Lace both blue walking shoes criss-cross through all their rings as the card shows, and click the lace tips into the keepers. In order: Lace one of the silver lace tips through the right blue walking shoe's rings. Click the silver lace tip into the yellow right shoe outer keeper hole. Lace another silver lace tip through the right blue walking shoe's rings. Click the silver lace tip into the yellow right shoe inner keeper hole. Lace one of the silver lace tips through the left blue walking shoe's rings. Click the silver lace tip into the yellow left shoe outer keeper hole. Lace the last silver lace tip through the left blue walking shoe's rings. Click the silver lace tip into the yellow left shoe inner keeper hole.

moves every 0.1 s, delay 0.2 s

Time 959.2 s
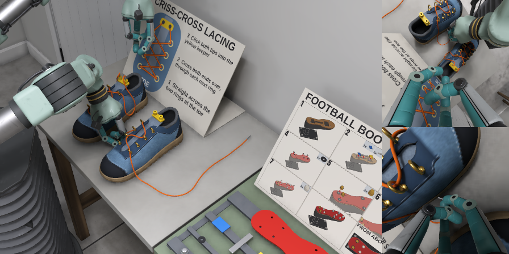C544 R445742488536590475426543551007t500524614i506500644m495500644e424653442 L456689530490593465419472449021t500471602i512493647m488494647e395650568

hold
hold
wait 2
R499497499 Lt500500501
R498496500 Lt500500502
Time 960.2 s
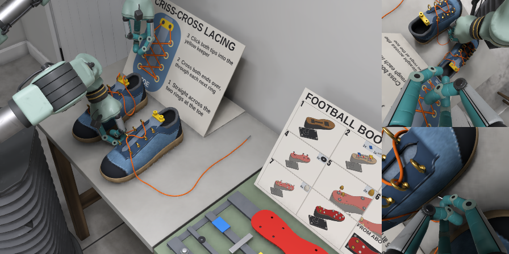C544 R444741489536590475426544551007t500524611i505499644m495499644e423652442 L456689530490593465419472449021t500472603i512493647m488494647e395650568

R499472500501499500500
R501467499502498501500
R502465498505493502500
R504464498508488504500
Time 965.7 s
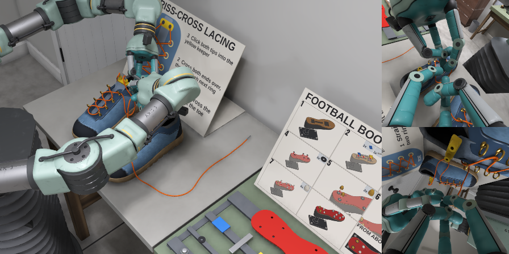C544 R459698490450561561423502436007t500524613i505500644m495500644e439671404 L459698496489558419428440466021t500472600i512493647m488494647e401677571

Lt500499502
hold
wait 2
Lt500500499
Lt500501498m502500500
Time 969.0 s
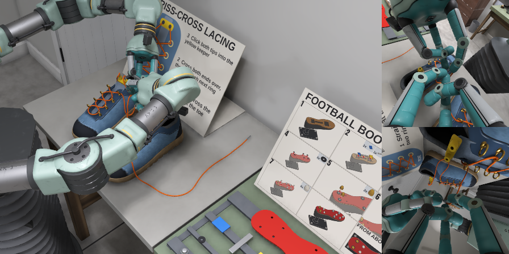C544 R459698490450561561423502436020t500524612i512507646m486507647e439671404 L459698496490558420428440466009t500472600i506499644m496499644e401677571

hold
hold
hold
hold
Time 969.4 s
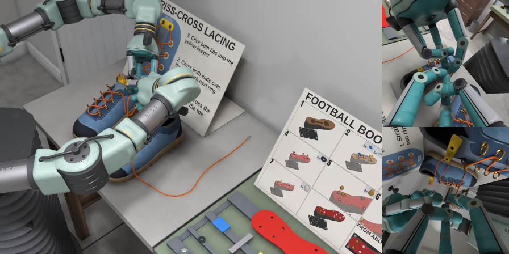C544 R459698490450561561423502436019t500524614i512507647m487507647e439671404 L459698496490558420428440466009t500473600i506499644m496499644e401677571

R498498497m502499499
R499496495m503498499
R500493491m503498498
R501491488501500499500m501499499
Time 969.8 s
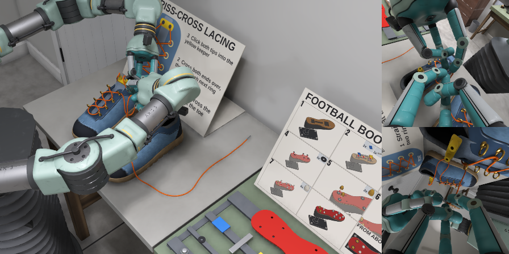C544 R459698490450561561423502436019t500524615i512507646m487507647e439671404 L459698496490558420428440466009t500472600i506499644m496499644e401677571

R501490486502500496500m500501500
R501490486503500491500m499501501 L499499499499499501500
R499490486505500484500m499501501 L501499500498497505500
R496491487508500478500 L502499501496494510500e503501497
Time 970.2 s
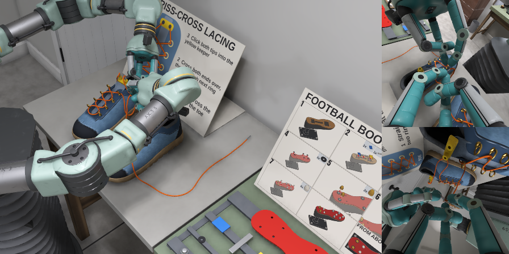C544 R460696487451562562424504436017t500524615i512507646m489506646e439670401 L459698496489558419428440466009t500472600i506499644m496499644e401677571

R493492488510501473500 L504500502494491517500
R492493490511501471500 L506501503492489522500
R492494491511501469500 L507501504491487525500
R492495493511501469500 L507501504491487526500
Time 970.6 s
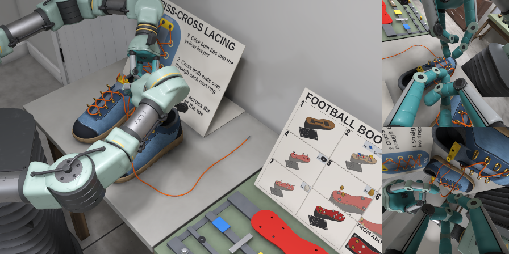C544 R460694484463566565426521436018t500524615i512507646m489507646e438669389 L460698496489555417434434465009t500472600i506499644m496499644e401677571

R493497495511501469500 L506501504492488523500
R494498496511501469500 L504500502494491518500
R496499498511500470500 L502500501496494511500
R498500499511500470500
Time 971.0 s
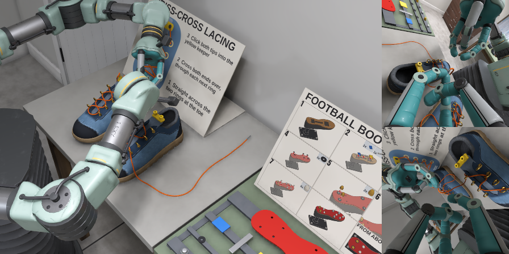C544 R458693481490566575441556443018t500524615i512507646m489507646e435671375 L463698498487542410464414465009t500472600i506499644m496499644e402681570

R499502501511500470500
R500503502510501472500
R500503505509500476500
R500504507507500481500
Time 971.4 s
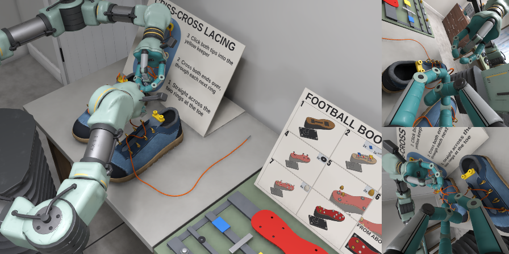C544 R459693481510558581461577450018t500524615i512507646m489507647e433674366 L463699498488538408474409466009t500473600i506499644m496499644e402683570

R499504508505500487500
R499503506
R499501504
R499499501501500498500
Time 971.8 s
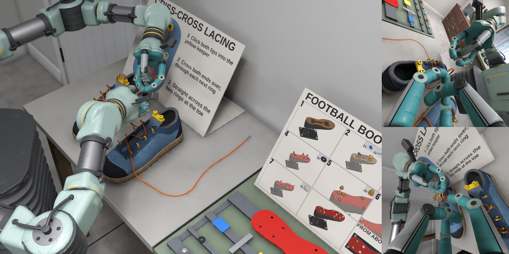C544 R460694484525544586485590458018t500524615i512507646m489507647e433678364 L463699498488538408475409466009t500472600i506499644m496499644e402683570

R499499500
hold
R499499499500500500500
hold
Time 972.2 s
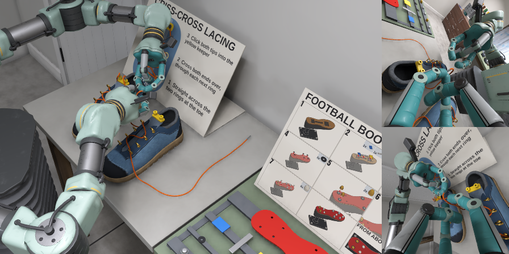C544 R460695485526542587488591460018t500524615i512507646m489507647e433679365 L463699498488538408474409466009t500472600i506499644m496499644e402683570

hold
hold
Rt500489515
Rt500478524
Rt500478521
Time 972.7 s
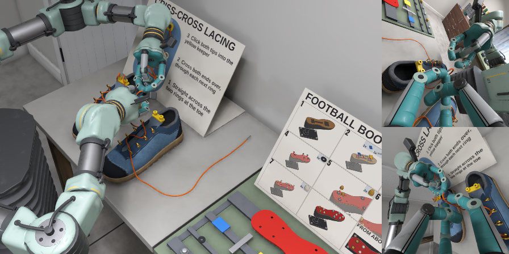C544 R460695485526542587488591459018t500524615i512507646m489507647e433680365 L463699498488538408474409466009t500472600i506499644m496499644e402683570

Rt500477515
Rt500482510
hold
hold
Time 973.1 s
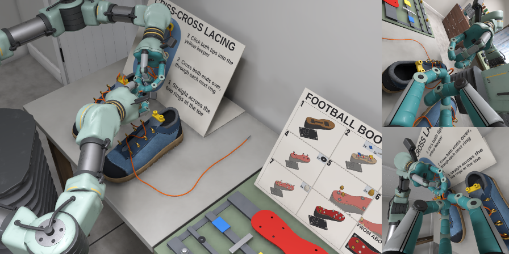C544 R460695485526542587488591459002t500500639i512507647m488507647e433680365 L463699498488538408474409466009t500472600i506499644m496499644e402683570

hold
Rt500498501
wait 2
R498499501499503503500
R499498502498506506500
R498497505497509510500
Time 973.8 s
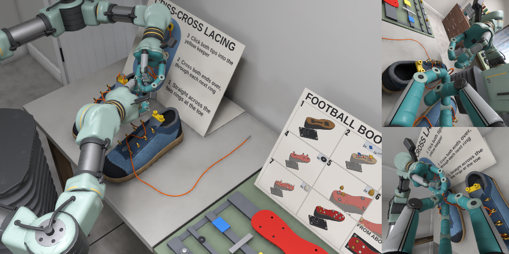C544 R460695485526542587488591459011t500486647i512507647m488507647e433680365 L463699498488538408474409466009t500472600i506499644m496499644e402683570

R499497506496512514500
R499497507495514516500
R499498507494515517500
R499497507494516517500e505479524
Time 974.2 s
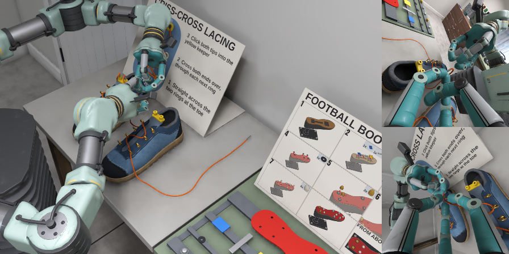C544 R460695486529547583476588459011t500486647i512507647m488507647e434677368 L463699498488538408474409466009t500472600i506499644m496499644e402683570

R499498507494516517500e504478524
R500497507494515517500
R500498507494515517500
R500499507495513514500
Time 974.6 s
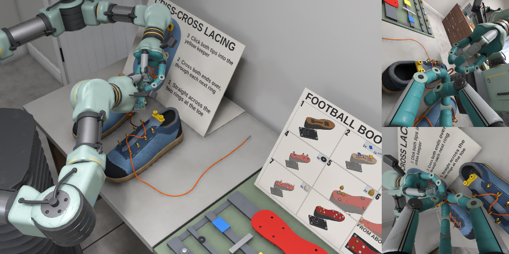C544 R460694488532559574452578460011t500486647i512507647m488507647e436670375 L463699498488538408474409466009t500472600i506499644m496499644e402682570

R500501507497510511500
R501503507498506507500
R503505506
R502505505
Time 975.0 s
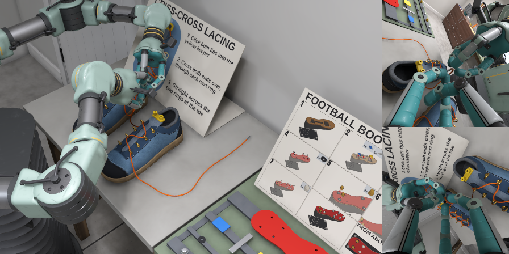C544 R460695491532568566434566464011t500486647i512507647m488507647e436665383 L463699498488538408474409466009t500472600i506499644m496499644e402682570

R502504504
R500502502
hold
hold
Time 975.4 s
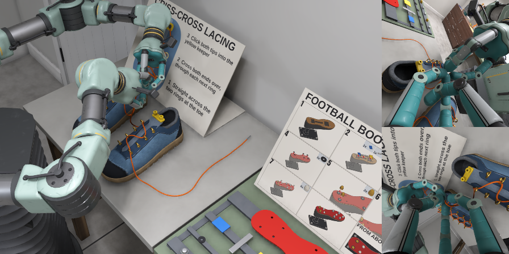C544 R461697493531570564430563466011t500486647i512507647m488507647e437666386 L463699498488538408474409466009t500473600i506499644m496499644e402682570

Li495500498m503500498
R499499499 Li492500496m504500497
Li490500495m506500496
Lt500499501i488501493m509501494
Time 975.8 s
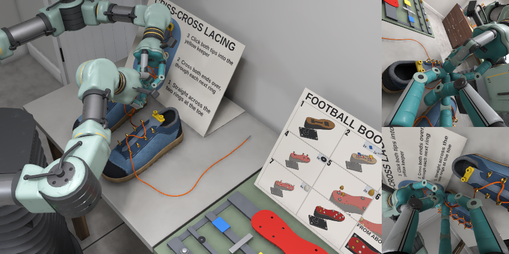C544 R462697493532570564431563466011t500486647i512507647m488507647e437666386 L463699498488538408474409466010t500472600i505498644m495498644e402682570

R499499499 Lt500499502i486502492m512502493
Li484503491m515503492
R499500499
hold
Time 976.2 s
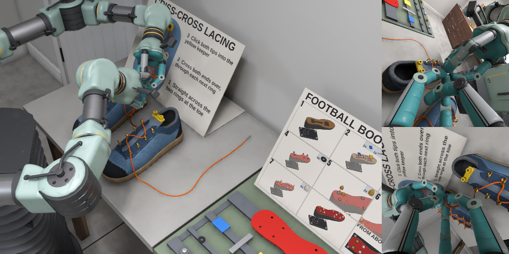C544 R462697493532570564431563465011t500486647i512507647m488507647e437666386 L463699498488538408474409466010t500472601i505498644m494498644e402682570

hold
hold
Rt500508499i492495497m508495497
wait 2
Ri494496498 Li496502497m506502497
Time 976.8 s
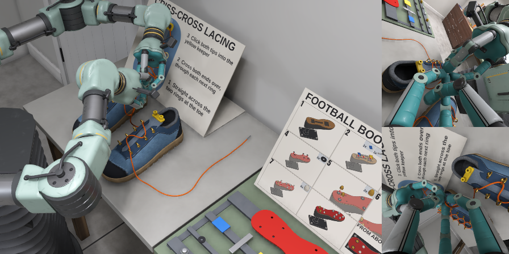C544 R462698493532570564431563466009t500487647i510506646m489506646e437666386 L463699498488538408474409466010t500471602i505498644m495498644e402682570

Ri491495496m506496497 Li495504495m508504495
Rt500505497i488494494m509494496 Li493505493m511505493
Rt500509496i487493493m512493495 Li491506492m513506492
Rt500512493i486493491m513494494 Lt500501498i488507491m515506491
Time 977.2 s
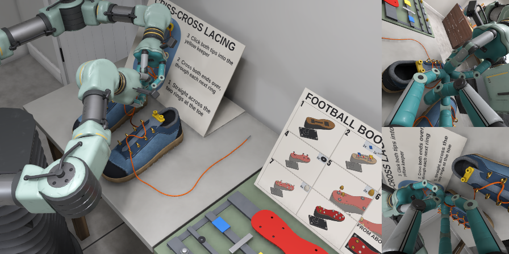C544 R462697493532570564431563466001t500490648i506503646m493504645e437666386 L463699498488538408474409466010t500471602i505497644m495498644e402683570

R499500499t500516491i485494490m515494492 Li486506491m515505491
Rt500520488m516494490
hold
hold
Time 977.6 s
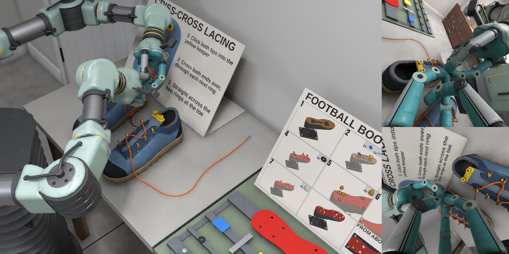C544 R462697493532570564431563466000t500490647i506503646m494503646e437666386 L463699498488538408474409466009t500472600i506499644m497499644e402683570

hold
hold
hold
hold
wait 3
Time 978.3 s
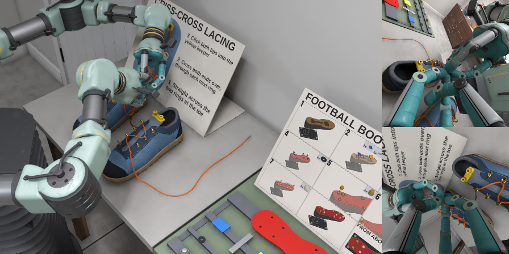C544 R462697493532570565431563466000t500491647i506503645m494504646e437666386 L463699498488538408474409466009t500472600i506499644m497499644e402683570

hold
Li509495501m489494503
Li508495500
hold
Rt500503499i498498498m502497497 Lt500499501i506497501m492497502
Rt500504498i497496497m503494495 Lt500499502i501499503m499499501
Rt500506497i495494495m504492494 Li499499502m502500500
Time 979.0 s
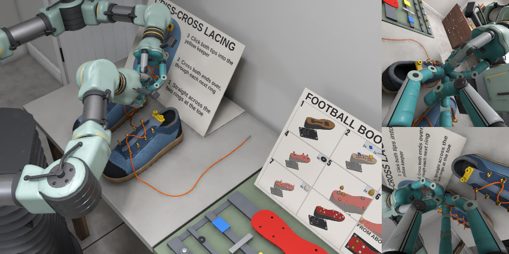C544 R462698493532570564430563466000t500492646i505504645m495505646e437666386 L463698498488538408474409466021t500472600i512495644m488494646e402682570

Rt500509496i493493495m507490493 Li497500502
Rt500512494i490492494m509489492 Lt500501499
Rt500514492i488492493m511489492 Lt500501498
hold
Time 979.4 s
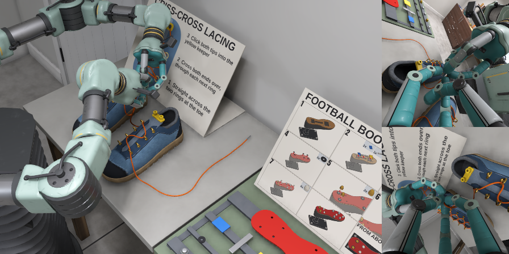C544 R462698493532570564430563465000t500491647i506503645m493503644e437666386 L463699498488538408474409466023t500472602i513493646m488493647e402682570

Lt500500499
hold
Rt500504498i498500499m504500499 Lt500500501
Rt500506497i496499498m506499499
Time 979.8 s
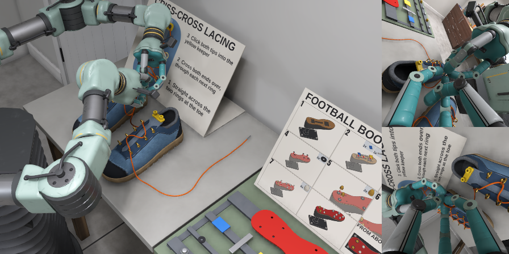C544 R462698493532570564431563465000t500491647i506502645m493503645e437666386 L463699498488538408474409466021t500472600i512493647m488493647e402682570

Rt500509495i494499497m509498498 Lt500499502
Rt500512494i492497496m511496496
Rt500514492i490495494m513493493
Rt500515492i488493492m514491490
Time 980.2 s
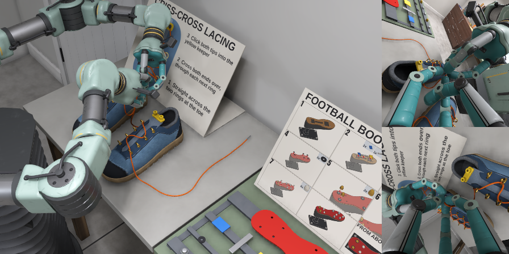C544 R462698493532570564431563465000t500491647i506504645m494504646e437666386 L463699498488538408474409466021t500472601i512493647m488493646e402682570

Lt500501499
Lt500501498
hold
hold
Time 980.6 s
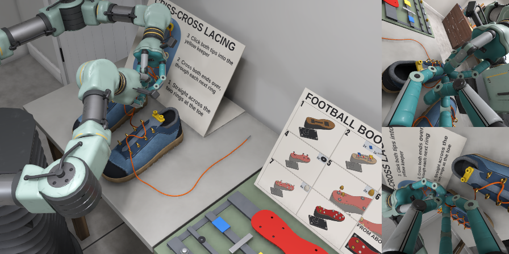C544 R462698493532570564431563466000t500493646i506505645m495505646e437666386 L463699498488538408474409466021t500472602i512493647m488493646e402682570

L500499501t500500501
L501501505
L502502510t500500502
L502502514501500499500
R499498499499501501500 L499496514502499496500
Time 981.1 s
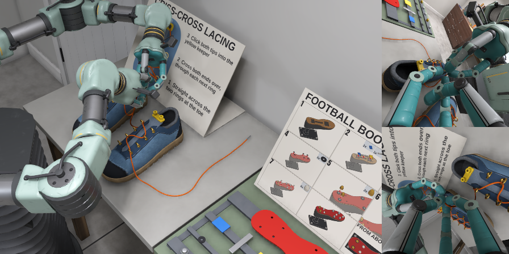C544 R462698493532570564431563466000t500493646i506505645m495506646e437666386 L464699499488538408474409466021t500472601i512493647m488493646e402682570

R500497499498502502500 L496490511504499491500
R501496499495505505500 L491484506506499487500t500500498
R503495499492508508500 L487481502509499483500
R504496500489510510500 L484482500510500482500
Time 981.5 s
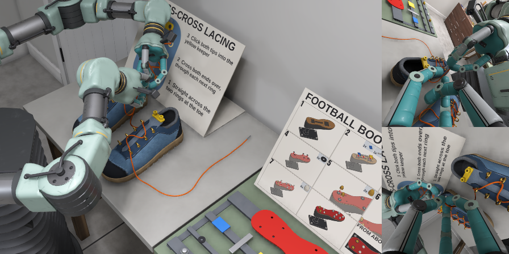C544 R462698493531571563429562466000t500493646i506505645m495506646e437665386 L464698504491541409470412464021t500472603i512493647m488493646e401682572

R505497500487512511500 L483484499511500481500
R506500500486513512500 L483487498511500481500
R506502499486513512500 L482489498512501481500t500500501
R507504499487514511500 L481491498512501481500t500500502
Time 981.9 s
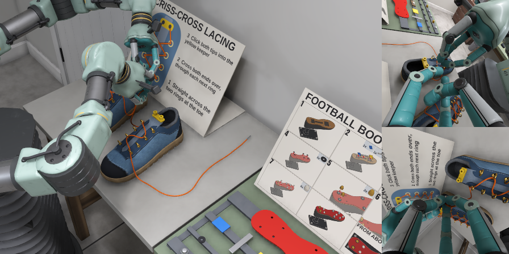C544 R463697493529580552420551467000t500493646i506505645m495506646e436659393 L460694505499550413455423456021t500472601i512493647m488493646e395677577

R506505499486514510500 L481494498513502482500
R506507499486514509500 L481497498513502482500
R506508500486514508500 L481500498514503483500
R506510499486515508500 L480503498514503483500t500500498
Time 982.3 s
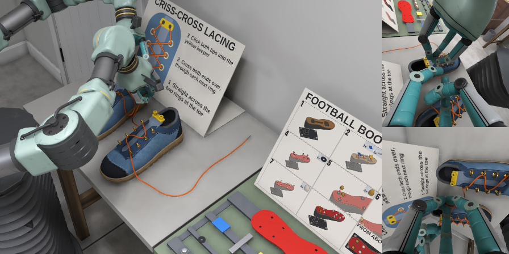C544 R466699492524592532409532475000t500493646i506505645m495506646e435653404 L454691505512561422438444446021t500472603i512493647m488493646e388673582

R506511499486514507500 L481505498514503483500
R505511499488512506500 L481508498515503484500
R503511499491509504500 L482511498515504484500
R502508499494506502500 L483514497516504485500
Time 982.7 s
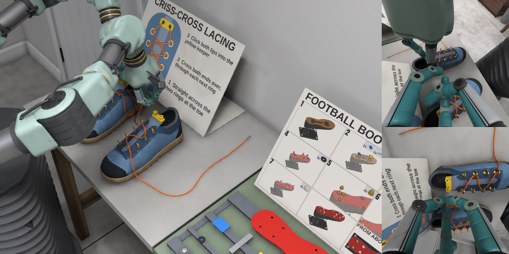C544 R468703492519597513403520486000t500493646i506505646m495506646e432650417 L448693505523570432427466441021t500472601i512493647m488493646e382671585

L484518497516504486500t500500501e491495504
L485522497515504487500t500500502e493497503
L487524498513503489500e494500503
L489522498509503493500
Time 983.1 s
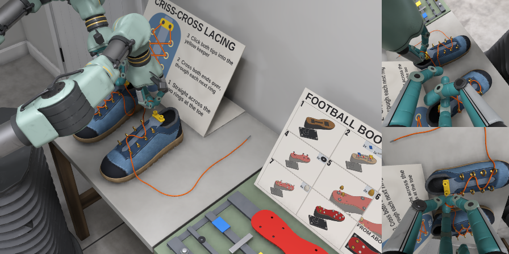C544 R469706492516599505402517491000t500493646i506505646m495506646e430651424 L443699505533576444420490440021t500472601i512493647m488493646e378669587

L492518499505502496500
R499499499 Lt500500498
L497505499
hold
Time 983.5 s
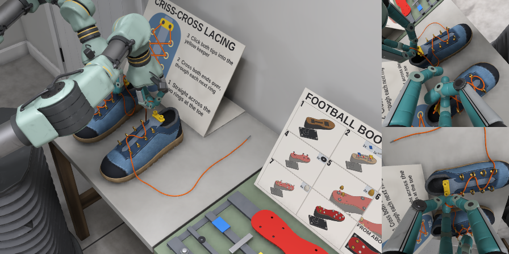C544 R469706492516599505402517491000t500493646i506505646m495506646e430651424 L440706505538578450418503442021t500472603i512493647m488493646e376670589

hold
hold
R499500499500500502500 Lt500500501
R500501499500500503500 Lt500500502
R501504499500500505500
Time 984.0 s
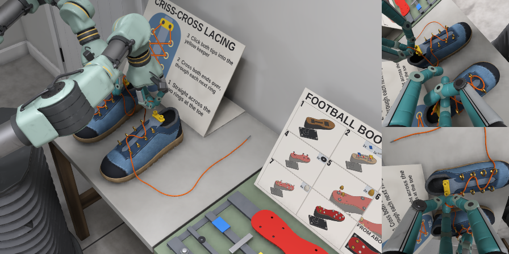C544 R469706492516599505402517491000t500493646i506505646m495506646e430651424 L440707505538578450418503443021t500472601i512493647m488493646e375670589

R501505500500500507500
R501505500500500507500
R500504500500500505500 Lt500500498
R499502499500500503500
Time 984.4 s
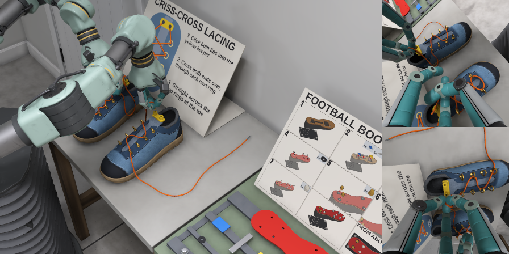C544 R470707492513599505401513491000t500493646i506505646m495506646e430652426 L440707505538578450418503443021t500472603i512493647m488493646e375670589

hold
hold
hold
Lt500500501
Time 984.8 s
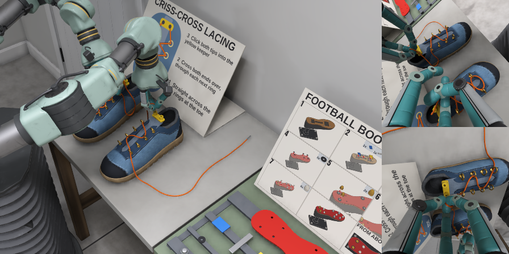C544 R470709492506600505401507491000t500493646i506505646m495506646e430654428 L440707505538578450418503443021t500472601i512493647m488493646e375670589

Lt500500502
hold
hold
R499499499
R500499499 Lt500500498
